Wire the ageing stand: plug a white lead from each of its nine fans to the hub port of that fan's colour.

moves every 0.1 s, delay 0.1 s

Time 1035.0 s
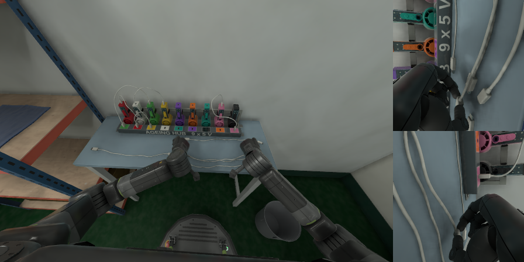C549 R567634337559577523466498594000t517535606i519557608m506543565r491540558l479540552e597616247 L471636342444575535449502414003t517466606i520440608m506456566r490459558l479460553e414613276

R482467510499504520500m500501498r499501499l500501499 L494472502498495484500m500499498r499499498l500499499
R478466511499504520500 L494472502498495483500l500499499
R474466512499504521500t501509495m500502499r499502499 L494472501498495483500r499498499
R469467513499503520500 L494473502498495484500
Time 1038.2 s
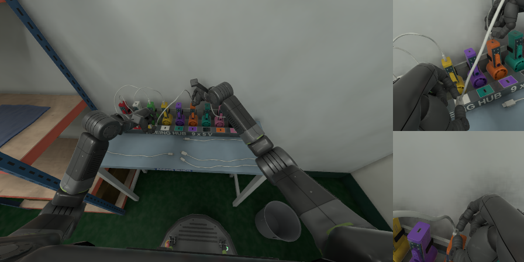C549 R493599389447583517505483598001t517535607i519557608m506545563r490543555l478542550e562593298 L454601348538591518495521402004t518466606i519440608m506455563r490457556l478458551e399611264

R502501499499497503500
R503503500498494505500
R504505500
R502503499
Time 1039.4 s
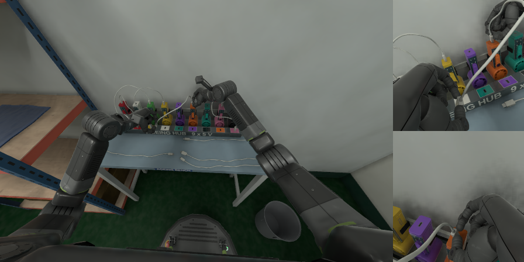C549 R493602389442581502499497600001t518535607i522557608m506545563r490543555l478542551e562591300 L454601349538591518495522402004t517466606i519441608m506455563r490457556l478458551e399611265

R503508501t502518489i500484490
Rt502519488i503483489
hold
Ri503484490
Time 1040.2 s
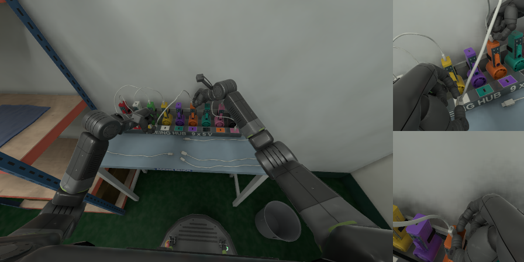C549 R494603390441581499499501600000t518536607i520556607m506545563r490543555l478542551e561589301 L454601348538591517495521402004t517466606i519441608m506455563r490457556l478458551e399611265

R504505499 L501499499
R503508499
R502510499
R501509499
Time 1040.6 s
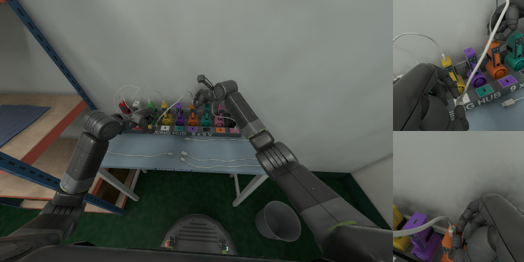C549 R495604390441581499500501600000t518536607i520556607m506545563r490543555l478542551e562590301 L454601349538591518495521402004t517466606i519441608m506455563r490457556l478458551e399611265

hold
Rt502514492i502487493
hold
Rt502515491i502487492
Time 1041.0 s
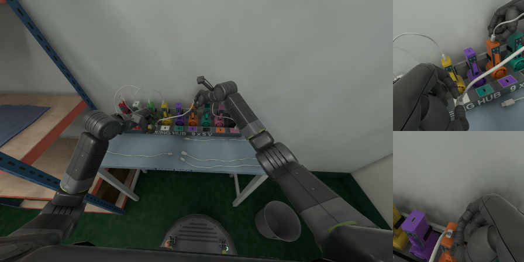C549 R495605390442582499500501600000t518541605i520551606m506545563r490543555l478541551e562590301 L454601348538591518495521402004t517466606i519441608m506455563r490457556l478458551e399611265

Rt502516490i503486491
hold
hold
R501501499502501501500t501510493i502491494m500500502r500499502l501500501
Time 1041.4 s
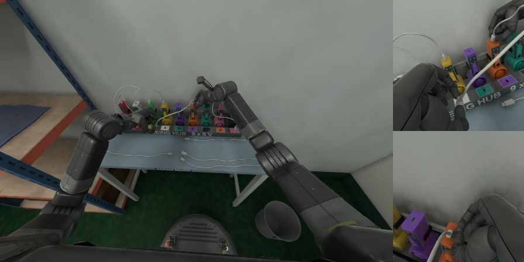C549 R495605390443582499500501600000t518542605i519551606m506545563r490543555l478541551e562590301 L454601348538591518495521402004t517466606i519441608m506455563r490457556l478458551e399611265

R503498498506501501500t500498498i500503499m500500504r500498506l501499503
R504495497510501501500t500489502i499512501m500497508l501499505
R504493496512501501500t499488501i498513502m500499506r500498508l500498505
R503491494514502501500l500499503
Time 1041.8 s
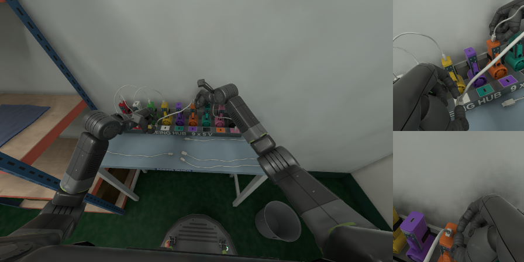C549 R496604389442581509501489599003t518534606i519561607m506543570r490541562l479540555e565594297 L454601348538591517495521402004t517466606i519441608m506455563r490457556l478458551e399611265

R502492493515502500500t500496500m500500505r500499504l500500502e510515487
R500493492515502500500m500499504r500500502l500500502e508515486
R499494493514502501500m500500503e505515486
R500496495509501501500l500500502
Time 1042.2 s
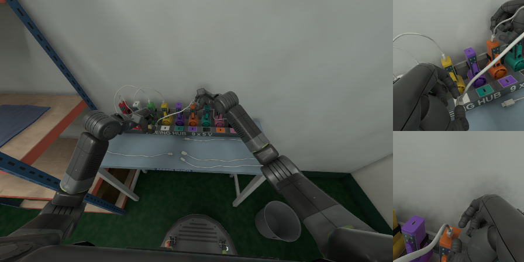C549 R496602388443577527504470595009t518530606i517565608m506543574r490540566l478540558e568601292 L454601348538591518495521402004t517466606i519441608m506455563r490457556l478458551e399611265

Ri500499500
R501498499501500500500t500501500l501500501
hold
hold
R497500499501500500500 Lt502492497
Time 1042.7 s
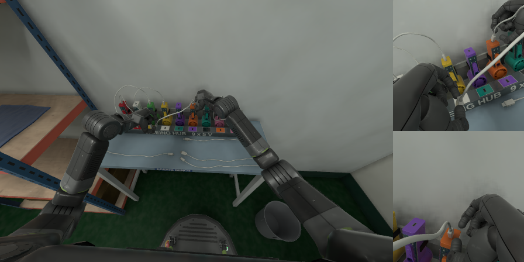C549 R496601387443576530504466594008t518530606i518564608m506544574r490540566l479540559e568602291 L454602348538591517495521402004t517466606i519441608m506455563r490457556l478458551e399611265

R494502500503501500500
R492503500503501499500
R493503500503501499500
R496501500
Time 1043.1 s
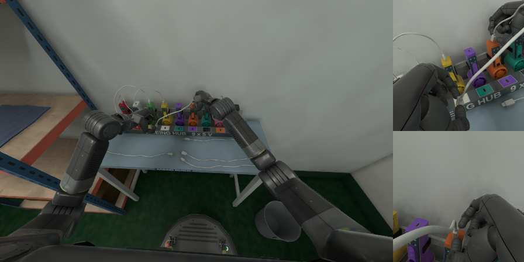C549 R494602388444576533505463593008t518531606i518564608m506544574r490540566l479540559e566603291 L454602348538591517495521402004t518467606i519441608m506455563r490457556l478458551e399611265

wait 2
Rt500502500i501498500
Rt500504500i501496500
R501499499i501496500
Rt500503500i500495500
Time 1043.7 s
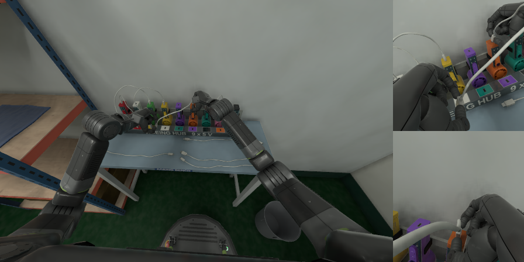C549 R493603388444576534505462592006t518532606i518563608m506544574r490540566l479540559e565603291 L454602348538591517495521402004t518467606i519441608m506455563r490457556l478458551e399611265

Ri500495500
Rt500502500i500495500
Rt500500499i500497498
Rt501507495i502491493m500500498r500501498l500500498
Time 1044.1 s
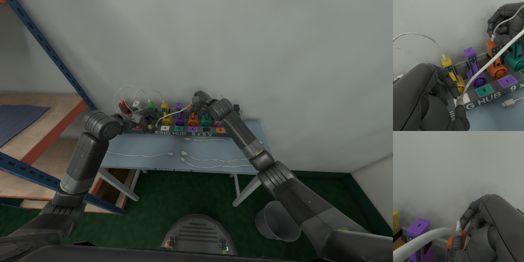C549 R493603388444576534505462592002t518535607i518559609m506544574r490540566l479540559e565603291 L454602348538591517495521402004t518467606i519441608m506455563r490457556l478458551e399611265

Rt502514491i504485489m500500497r500500497
Rt502516490i504483488m500500497l501500497
Rt502516491i504482488m500500497r500500497
Rm500500497r500500497l501501498
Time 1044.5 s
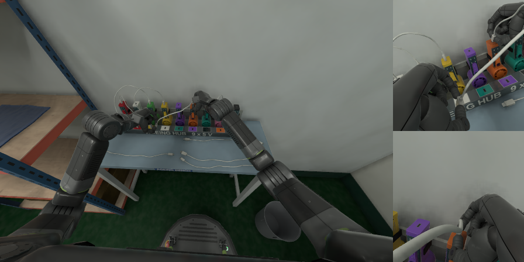C549 R493603388444576534505462592000t518536605i518559608m506544571r490540564l479540557e565603290 L454602348538591517495521402004t518467606i519441608m506455563r490457556l478458551e399611264

Rt502515492m500500497r500500497l500500498
Ri504481488m500500497r500500497l500500498
R501499498499500500500m500500497r500500497l500500498
R501499499493500500500
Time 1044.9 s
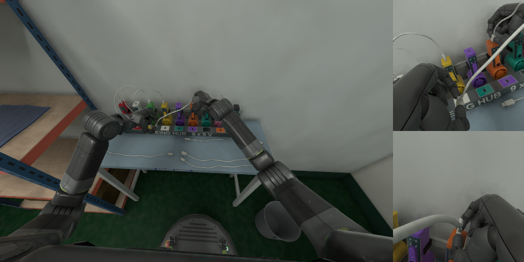C549 R493603388444576534505462592000t518536605i518559608m506544568r490540560l479540555e565603290 L454602348538591517495521402004t518467606i519441608m506455563r490457556l478458551e399611264

R500499501485500500500i504481487m500500497r500501497l500501498
R500499502481500500500
R501500502480500501500
R501500502480500501500m500501498r499501499l500501499
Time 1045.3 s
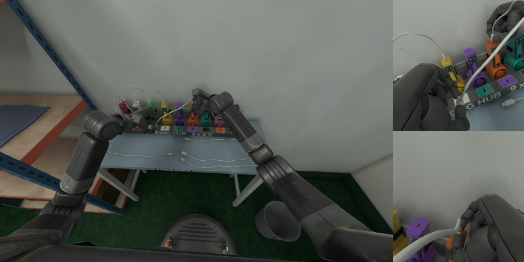C549 R493603389444580522505477597000t518536605i518558609m506544564r490541557l479541552e563598295 L454602348538591518495521402004t518467606i519441608m506455563r490457556l478458551e399611265

R500501502482500500500
R500503501488500500500
R500506499r500502499
R501508498498500500500
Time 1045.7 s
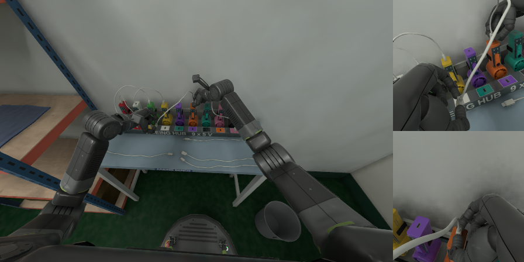C549 R493603390444583503505500600000t518536605i519558608m506545563r490541557l478542551e559590301 L454602348538591517495521402004t518467606i519441608m506455563r490457556l478458551e399611265

R502509498
hold
hold
hold
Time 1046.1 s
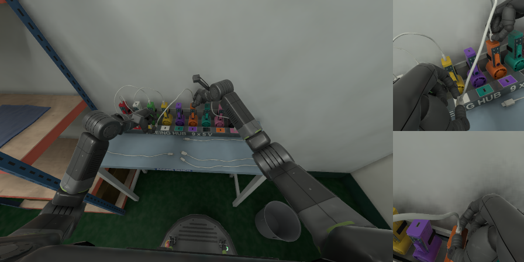C549 R493604390443582502505501600001t520536605i519558608m506545562r490543556l478542551e559590301 L454602349538591518495521402004t518467606i519441608m506455563r490457556l478458551e399611265

hold
hold
R501505498
R500507498
R500509498
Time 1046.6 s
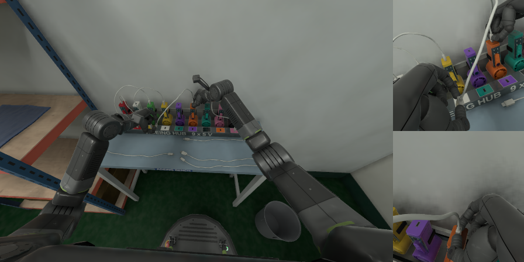C549 R493604390443582502505501600001t520536605i519558608m506545562r490543556l478542551e559590301 L454602348538591517495521402004t518467606i519441608m506455563r490457556l478458551e399611265

R501510498
R501511498
R501511498
hold
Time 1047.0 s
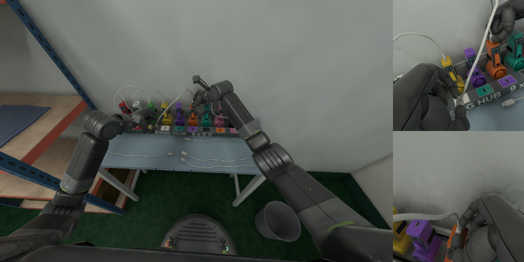C549 R493605390443582502505501600001t520536605i519558608m506545562r490543556l478542551e559591301 L454601349538591518495521402004t518467606i519441608m506455563r490457556l478458551e399611265

hold
R501504498500500500500t499515493
R500499499t499512494i503485491
R500498499t500504498i501495497
Rt500499500i500501500
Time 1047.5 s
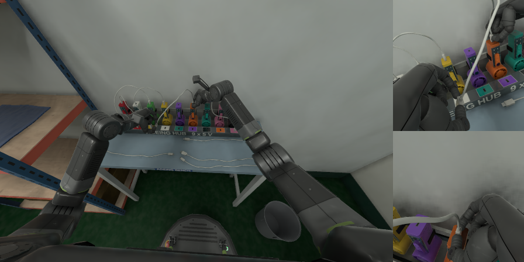C549 R493604390444583502505501600001t519536605i518558608m506545562r490543556l478542551e559591300 L454602348538591517495521402004t518467606i519441608m506455563r490457556l478458551e399611265

Rt501498500
Rt501497501i500502500
Ri500502500
Rt500499500
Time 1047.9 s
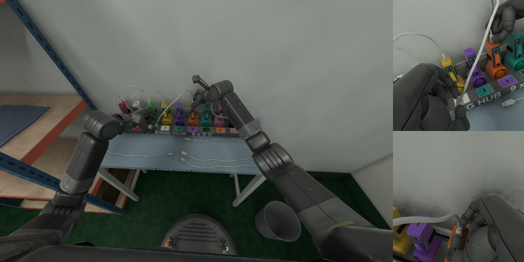C549 R493604390443582502505501600004t520533605i518559608m506545562r490543556l478542551e559591300 L454601348538591517495521402004t518467606i519441608m506455563r490457556l478458551e399611265

Rt500501499
R502497499501500499500t499499500i500503500m500499505r500498504l501498502
R504492499500500493500t498495502i499506500m500499506r500499504l501497503
R507486498500500486500t498494502m500500506r500498507l500498505
R508482496500500482500t498496501m500500506l500499504
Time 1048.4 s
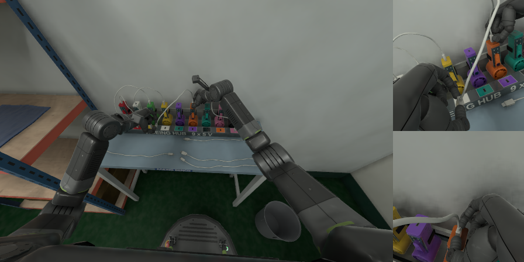C549 R493604389446584502505500600007t519532606i518563608m506544566r490541559l479540553e559590301 L454601348538591517495521402004t518467606i519441608m506455563r490457556l478458551e399611265

R508483491499500483500m500500506r500500504 L504499498
R506484482499500486500r500500502l501500502e505488506 L519502490500500499500
R505485473500500490500r500500502e510496502 L537505481499500498500
R507486464501500493500l500500502 L548507475498500497500
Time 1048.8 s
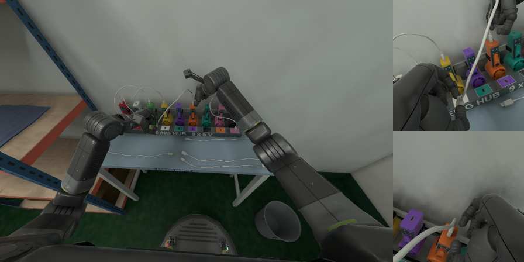C549 R497598386467594502505500600012t517528607i517567608m506544573r490541564l479539557e560583304 L457602347538591517496521402004t518467606i519441608m506455563r490457556l478458551e401611265

R507486458501500496500r500500502l500500502 L550506475498500497500
R508487453502500499500r500499501e524508492 L549507476498500497500
R510488451502499501500e531505491 L548507478498500497500
R517489454503499502500e534507489 L549507482498500497500
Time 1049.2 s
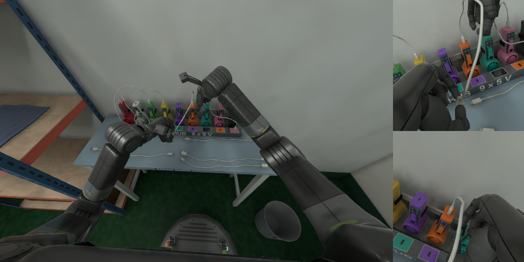C549 R499592371473596504506497600013t517528607i517567608m506544574r490541566l479539559e566586302 L476605338542589515497518402004t518467606i519441608m506455563r490457556l478458551e411618265

R525492459503499502500 L550507487498500497500
R533495466503499502500 L550507493498500497500
R540496472503499502500 L551506497498500497500e531502510
R547499479503500502500 L552507502498500497500e519494521
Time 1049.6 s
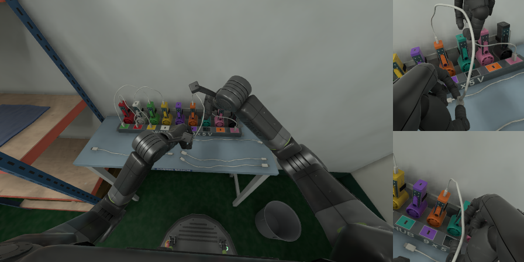C549 R508589354471595509505492600013t517528607i517567608m506544574r490540566l479539559e580590297 L496608332546588513497516401004t518467606i520441608m506455563r490457556l478458551e426622266

R552501484503500502500 L551508507499500496500e511487531
R555504487503499501500 L548509512498500496500t501490496i501511493e507483535
R556504488503499501500e543507457 L543510517498500496500t501488495i501513492e511484531
R555503488504500502500 L535510523498500496500t501486494i502515490e516488521
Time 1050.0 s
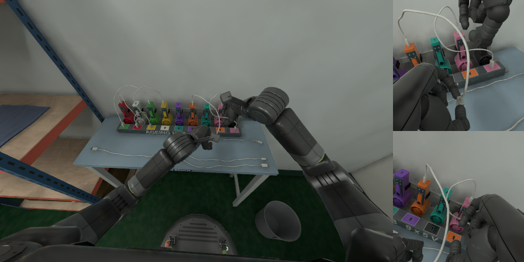C549 R528590348468594513505487599013t517528607i517567608m506544574r490540566l479539559e598593284 L516612335550586510498513401004t518467606i519441608m506455563r490457556l478458551e432618277

R555504487504500502500 L528512528498500495500t502484492i504516489
R555503487504500501500 L520511534497500494500t502482491i504517488
R554503488503500501500 L513511538497500494500t501482490i504518487
R554503488503500502500 L506510541498500495500
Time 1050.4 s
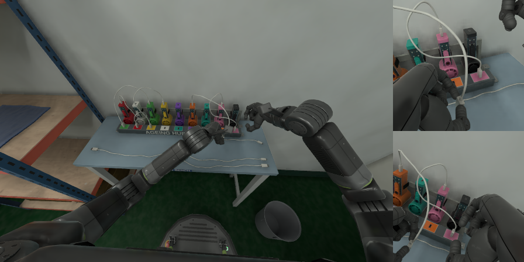C549 R550591343466592519505482598013t517528607i517567608m506544574r490540566l479539559e615593264 L529617346555583507499510400004t519467607i518441608m506455563r490457556l478458551e439615284

R555504488504500502500 L501510541498500496500
R555504488504499501500 L499509539498499496500
R551503489503499501500e519473452 L499508534499499496500
R532500493502500501500e510484470 L499508526
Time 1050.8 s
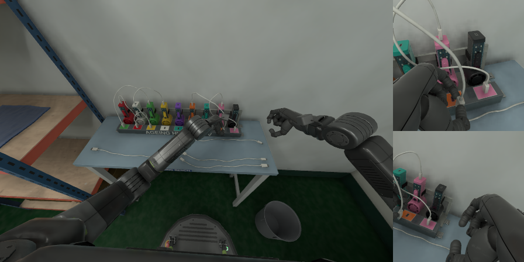C549 R573593339464590523505477597013t517528607i517567608m506544574r490540566l479539559e628583241 L531621362559580504499506400004t519466607i519441608m506455563r490457556l478458551e443611289

R512500497 L499509518500500499500t501481489i504518489
L498505510t501483490i503516490m500499499
R498499500 Lt500487493i502512493r500499499
Lt500491495i502509495
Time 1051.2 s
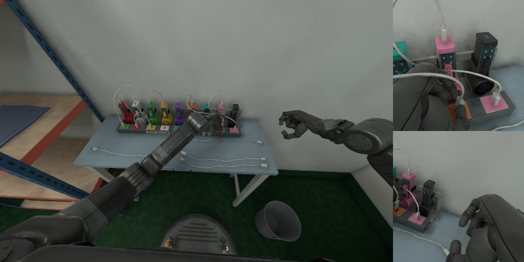C549 R581593337463590525505475597013t517528607i517567608m506544574r490540566l479539559e630578233 L531624370561579504499506400004t519466607i518441608m506455563r490457556l478458551e445608292

L499499499
hold
hold
hold
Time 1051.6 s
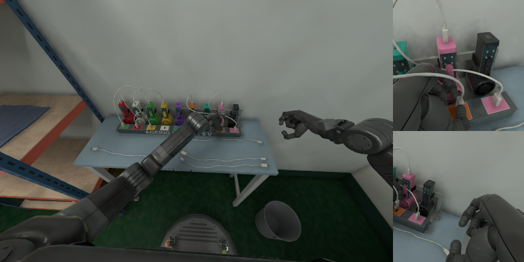C549 R581593337463590525505476597013t517528607i517567608m506544574r490540566l479539559e630578233 L531624370561579504499506400004t519467607i518441608m506455562r490456555l478458551e445609292

R497499500 L497499500
R496499500
hold
hold
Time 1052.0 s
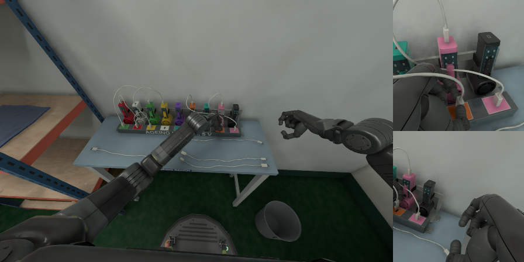C549 R581593337463590525505476597013t517528607i517567608m506544574r490540566l479539559e630579234 L531624370561579504499506400004t519466607i519441608m506455562r490456555l478458551e444609292

hold
L499501500502505498500e493497502
L499503501504509497500
L498504501504507498500t500490495i502510495r500500501
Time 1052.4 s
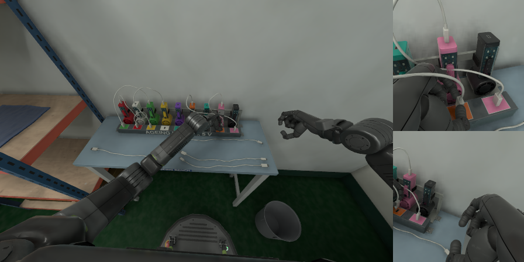C549 R581594337463590525505476597013t517528607i517567608m506544574r490540566l479539559e630579234 L531625370562578503495508400004t519466607i519441608m506455562r490456555l478458551e442608292

L499504500t500491495
L500504500t500490495
L500504499t500491496
Li500509495
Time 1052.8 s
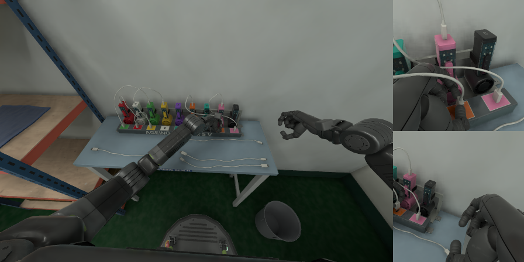C549 R581594337463590524505476597013t517528607i517567608m506544574r490540566l479539559e630579234 L531627371563578503491510401004t518466606i520441609m506455562r490456556l478458551e441608292

L499501498
L499500497
L499501497
L498503498
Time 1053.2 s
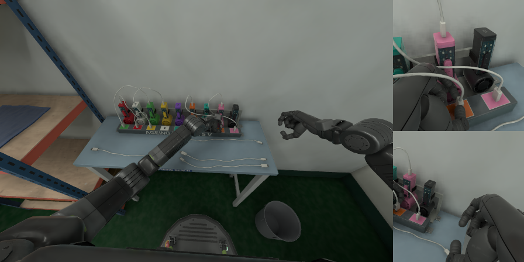C549 R581594337463590524505476597013t517528607i517567608m506544574r490540566l479539559e630579234 L531628370563577503491510401004t518466607i518440609m506455562r490456556l478458551e441609291

L498505500t501489495i502511494
L497507501t501487493i503513492
L498508500t501486492i503515491
Lt501484491i503516490
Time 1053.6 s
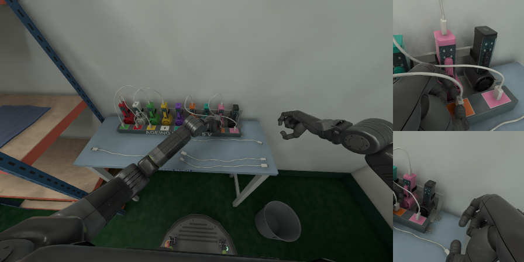C549 R581594337463590525505476597013t517528607i517567608m506544574r490540566l479539559e630579234 L531628370563577503491511401004t518466606i518440608m506455562r490456556l478458551e441609291

L499506500t501482490i502518489
Lt501481490
hold
hold
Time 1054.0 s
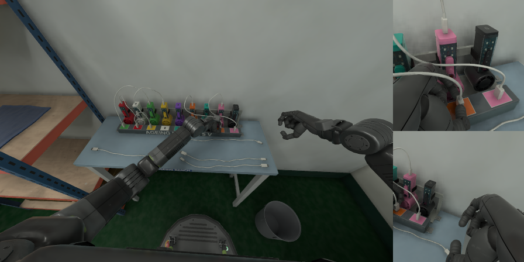C549 R581594337463590525505476597013t517528607i517567608m506544574r490540566l479539559e630579234 L531629371563577503491511401004t519466606i518440608m506455562r490456556l478458551e441609291

hold
hold
hold
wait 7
L499504499499500500500
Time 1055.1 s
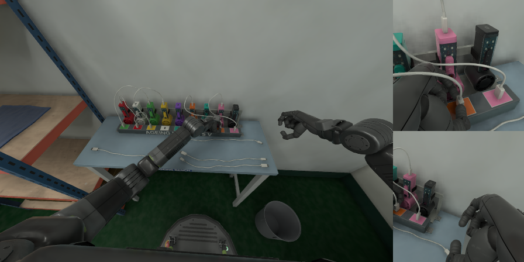C549 R581594337463590525505476597013t517528607i517567608m506544574r490540566l479539559e630579234 L531629371563577503491511401004t520466606i518440608m506455562r490456556l478458551e441609291

hold
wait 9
L500501499t500482490i504518489m500500501
L500498499500500500500t499488494i502512493m500501504r500501502l500501501
Lt499498498i501502497m500500507r500502505l501501504
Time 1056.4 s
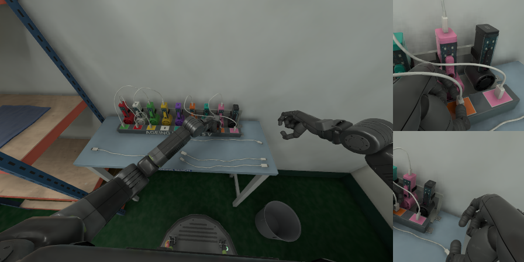C549 R581594337463590525505476597013t517528607i517567608m506544574r490540566l479539559e630579234 L530629370563577502491510401004t519466606i518440608m506455562r490456556l478458551e441609291

Lt499504500i500496499m500501508r500502506l501503508
Lt499505501i500495500m500500505r500501504
L499498500500499500500
L500494500499498505500t499502501i499496501m500500502r500500502
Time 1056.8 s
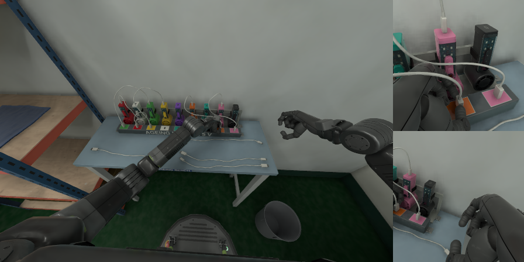C549 R581594337463590525505476597013t517528607i517567608m506544574r490540566l479539559e630579234 L531629370563577502491510401007t518469606i518438607m506456570r490459562l478461558e441609291

L501490501497497510500m500500502
L502487501496497513500t500499499i499497500m500501503r500500502
L502487501496497513500m500500502r500500502
L501490502497498509500
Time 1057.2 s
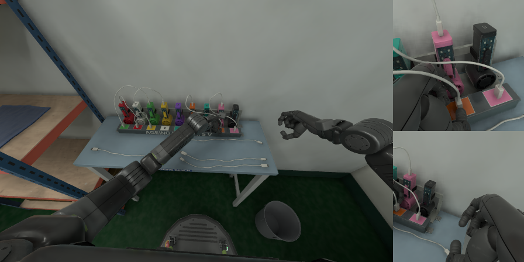C549 R581594337463590525505476597013t517528607i517567608m506544574r490540566l479539559e630579234 L531627370555584502494506400010t517471607i518436608m506456572r490459564l478461559e444607294

Lm500500501r500501501l500500501
Lr500501501
Lt500498500i500501500
Lt500495500i501504500
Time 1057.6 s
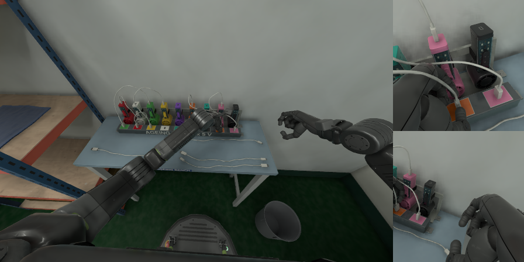C549 R581594337463590525505476597013t517528607i517567608m506544574r490540566l479539559e630579234 L531626370548588500495503400009t518470606i518436607m506456574r490460566l478461560e447604296

Li501504500
L499498501i501504500
hold
Lt500499500
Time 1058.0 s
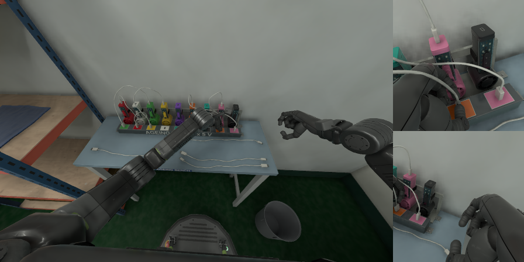C549 R581594337463590525505476597013t517528607i517567608m506544574r490540566l479539559e630579234 L531625370548588501495503400001t518465606i519441607m506456574r490460566l478461560e447604296

Lt500502500
Lt500499499i500504499m500500499r500500499l501500499
Lt500501500i500501500m500500501r500500501l501500500
Lt500498499i500502499m499500500r501500500
Lt501494498i501505498m500500498r500500498l500499498
L500501500t500499500i500501500m500500499r499500500l500500499
